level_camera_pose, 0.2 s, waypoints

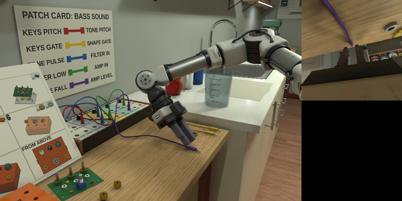R 113 340 682, 57 71 -42, 60 0 80, 23. Base. Camera 342, 0 30 95, 100 0 0
R528585420557571458560500580023 B500500500

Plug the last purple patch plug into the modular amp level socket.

R529588420557571458560500580023
